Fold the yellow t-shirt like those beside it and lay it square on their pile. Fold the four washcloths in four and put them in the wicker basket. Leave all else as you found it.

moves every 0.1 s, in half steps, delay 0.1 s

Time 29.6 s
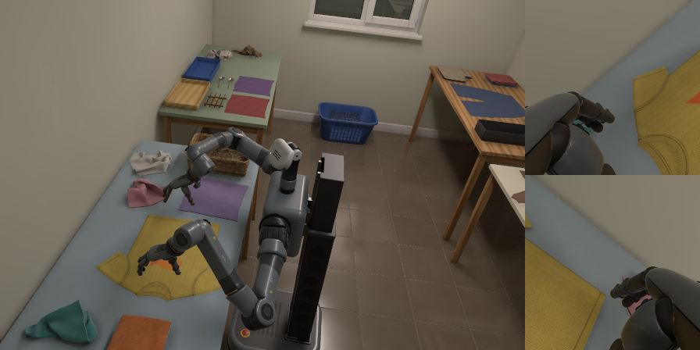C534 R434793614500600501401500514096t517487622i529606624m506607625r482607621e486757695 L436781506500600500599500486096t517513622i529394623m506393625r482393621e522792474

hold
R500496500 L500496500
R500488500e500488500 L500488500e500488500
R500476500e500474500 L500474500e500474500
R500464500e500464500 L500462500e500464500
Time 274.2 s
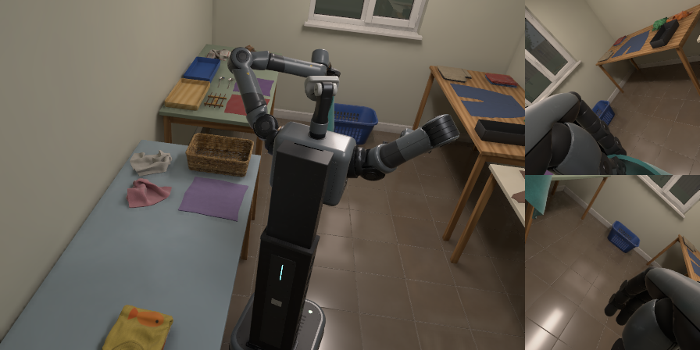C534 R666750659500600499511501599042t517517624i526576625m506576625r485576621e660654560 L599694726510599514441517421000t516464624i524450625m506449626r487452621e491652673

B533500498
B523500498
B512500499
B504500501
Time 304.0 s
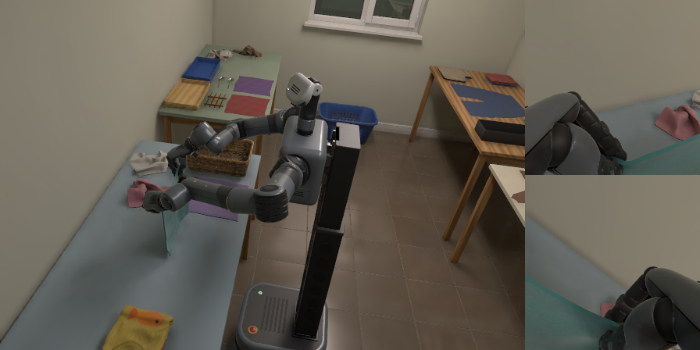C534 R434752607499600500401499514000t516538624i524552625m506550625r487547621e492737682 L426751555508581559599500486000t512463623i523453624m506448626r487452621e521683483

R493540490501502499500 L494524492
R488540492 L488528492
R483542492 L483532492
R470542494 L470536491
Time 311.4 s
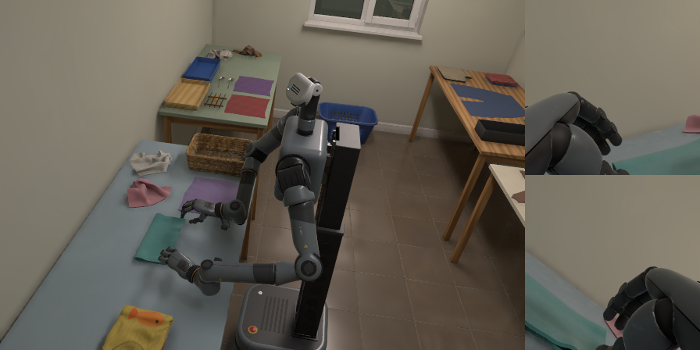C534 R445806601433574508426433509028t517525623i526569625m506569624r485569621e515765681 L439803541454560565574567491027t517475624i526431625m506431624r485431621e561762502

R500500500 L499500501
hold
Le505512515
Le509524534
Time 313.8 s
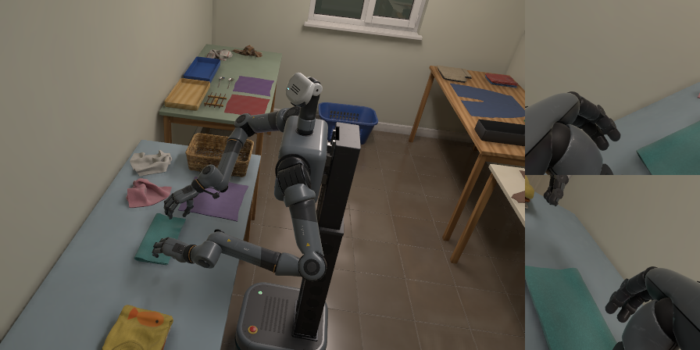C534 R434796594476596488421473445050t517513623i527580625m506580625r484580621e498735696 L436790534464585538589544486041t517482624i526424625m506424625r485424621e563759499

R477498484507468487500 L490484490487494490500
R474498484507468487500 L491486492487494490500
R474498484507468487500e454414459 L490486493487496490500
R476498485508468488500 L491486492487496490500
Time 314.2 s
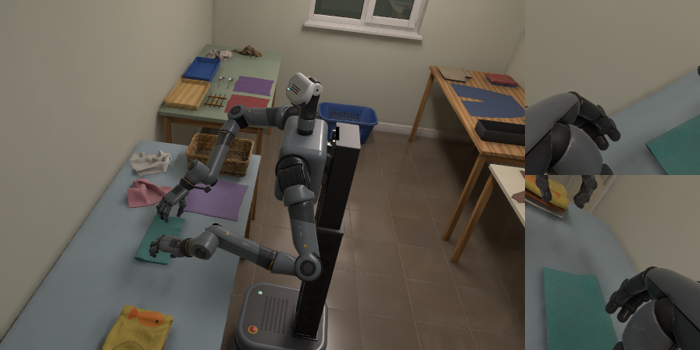C534 R430797590488599488435483426050t517513623i527580625m506580625r484580621e489720689 L434787532469591528592536486041t517482624i526424625m506424625r485424621e560761500

R477498484508470488500 L491484495488496492500
R478500485507470490500 L493486496488496492500
R480506486505470494500 L493486496487496493500
R477512489506472497500 L494488495487496493500
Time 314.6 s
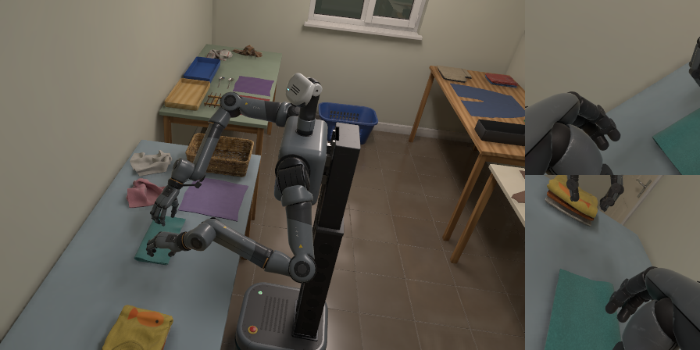C534 R425798587496600492453491412050t517513623i527580625m506580625r484580621e482698669 L433784530474595519595529486041t517482624i526424625m506424625r485424621e555761499

R476516491506474500500e497462373 L494488497488498492500
R476520491506474500500e503508412 L494490497490498493500
R483530492506476497500e501540443 L493490499489498495500
R484530493504476498500e499556472 L494490500490498493500
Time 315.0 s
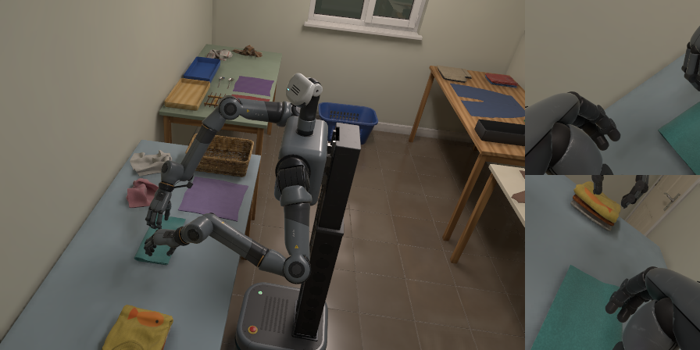C534 R421802585498600496471496404050t517513623i527580625m506580625r484580621e482697648 L431782529478597510596523486041t517482624i526424625m506424625r485424621e550760497

R487530493504478498500 L494490500491498495500
R489530495504482498500 L496492499493498496500
R489526495503484500500 L497496500494500497500
R489520497503488500500 L497496500494500497500
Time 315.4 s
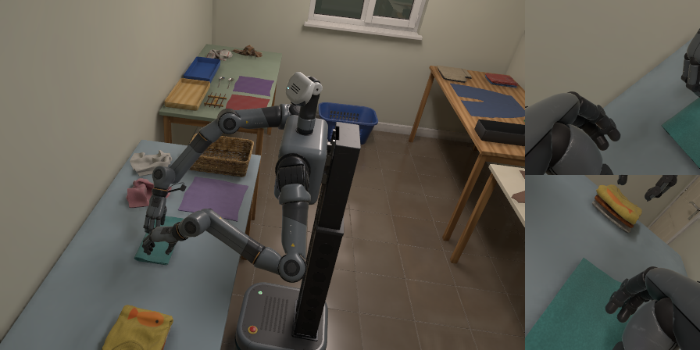C534 R418808584500600499486499401050t517513623i527580625m506580625r484580621e482712646 L430780529481598504597519486041t517482624i526424625m506424625r485424621e547759496

R496512499501492499500 L499496499
hold
hold
hold
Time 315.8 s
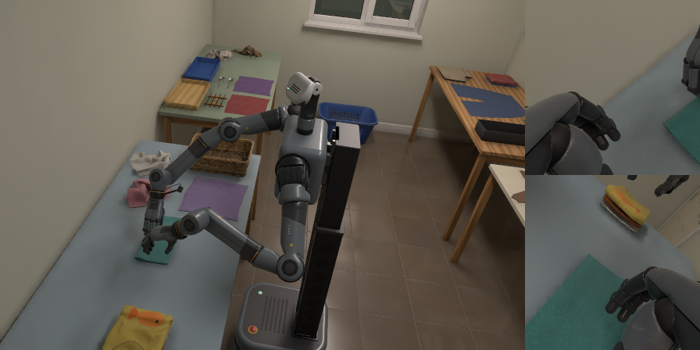C534 R417810584500600500489500401050t517513623i527580625m506580625r484580621e483718646 L430780528482598503597518485041t517482624i526424625m506424625r485424621e546758496

R500500500
R500510500
R501522501501502501500 L500500503
R504526501
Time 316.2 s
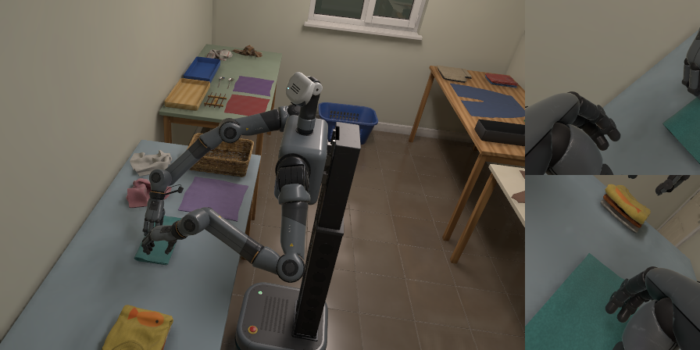C534 R417812584500600500489500401050t517513623i527580625m506580625r484580621e483720646 L430780529482598503597518485041t517482624i526424625m506424625r485424621e546758496

R503526503
R503526503 L500500500
R503526500
R503520500
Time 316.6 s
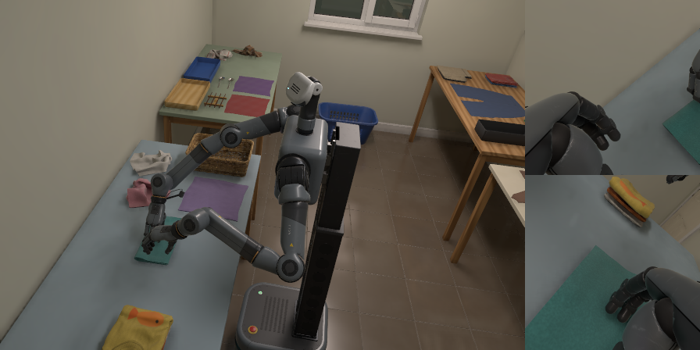C534 R418818584500600500489500401050t517513623i527580625m506580624r484580621e485727645 L430780529482598503597518485041t517482624i526424625m506424625r485424621e546759496

R501512501
R501510501
Rt500501501
R501508501
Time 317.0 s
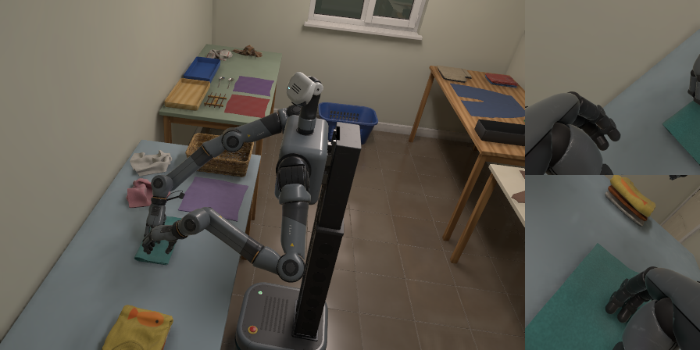C534 R418818584499600500488500401050t517513623i526579624m506580624r484580621e486729645 L431780529482598503597518485041t517482624i526424625m506424625r485424621e546759496

R501506501
Ri500501501m500500501
hold
hold
Rt500505500i500495500m500495500r500495500
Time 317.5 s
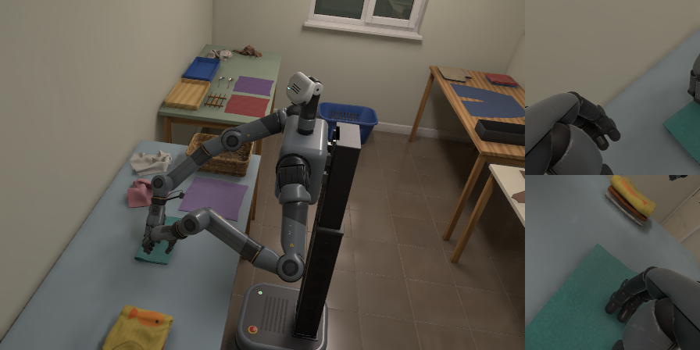C534 R418818584499600500488500401050t517513624i526579625m506580625r484580621e486729645 L431780529482598503597518485041t517482624i526424625m506424625r485424621e546759496

Ri499494500
Rm500495500r500495500
R501506501t500505500i499493500m500495500r500495500
Ri499493500m500495500r501494500
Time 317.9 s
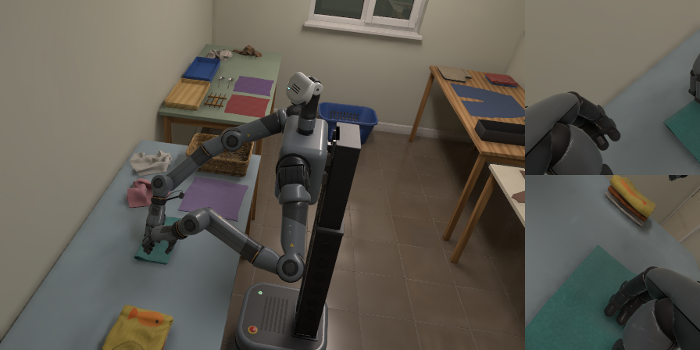C534 R418818584500600500489500401041t516517624i526574625m506574625r485574621e486729645 L430780529482598503597518485041t517482624i526424625m506424625r485424621e546759496

Rt500505499i499492499m500495500r500494500
Rt500506499i499492499m500495500r501494500
Ri499493499m500495500r501494500
Rt501505500i499494500m500495500r501494500
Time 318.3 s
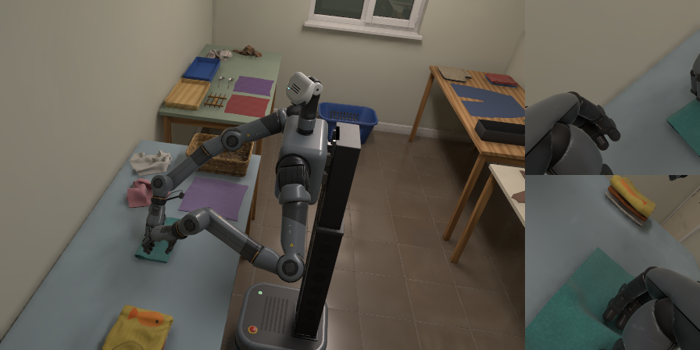C534 R418818584500600500488500401029t516521623i525565625m506568624r486567621e486729645 L430780529482598503597518485041t517482624i526424625m506424625r485424621e546759496

Ri500495500m500495500r501494500
R503508500t500505500i499495500m500496500r501494500
Rt500505500i499494500m500496500r501494499
R503506503t500506500i499494500m500496500r501494499
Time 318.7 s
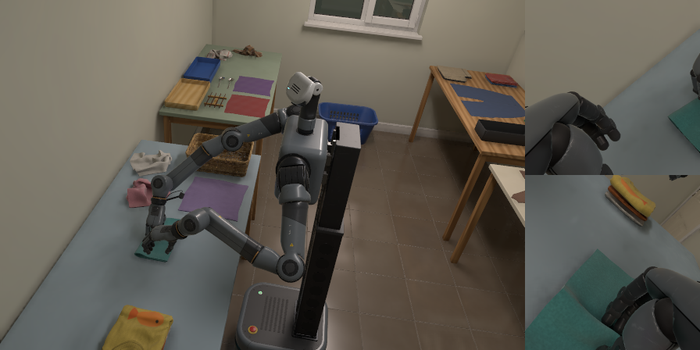C534 R418818584500600500488500401020t516525624i525560625m506562624r486559621e486729645 L430780529482598503597518485041t517482624i526424625m506424625r485424621e546759496

Rt501506500i499493500m500496501r501494500
R501508501t501507499i499492499m500496500
Rt501508500i499491499m500495500r500495500
Rt501503500i500497499m500495500r501494499
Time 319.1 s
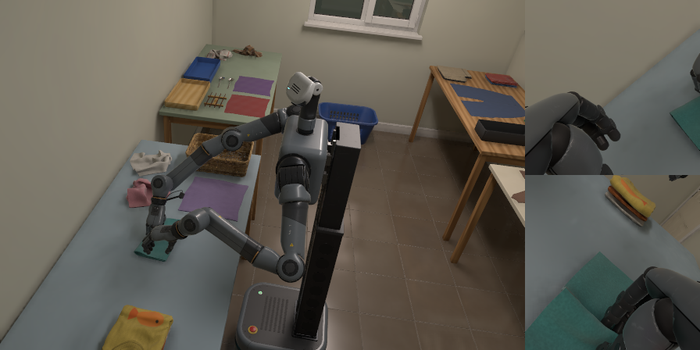C534 R418818584500600500488500401014t516526624i524556626m506557625r487554622e486729645 L431780529482598503597518485041t517482624i526424625m506424625r485424621e546759496

Rt501503499m500495500r501494499
R502508504m500494500
R502506504m500494499
Rm500493499
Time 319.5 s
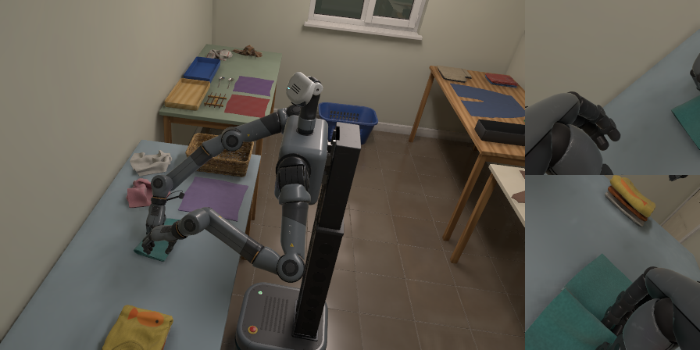C534 R418818584500600500489500401013t516525624i524555626m506553626r487548621e486728645 L430780529482598503597518485041t517482624i526424625m506424625r485424621e546759496

Rt501515497i499492497m500496498
R501508501t503527492i499485494m500494496
Rt504536487i498480491m500491494
hold
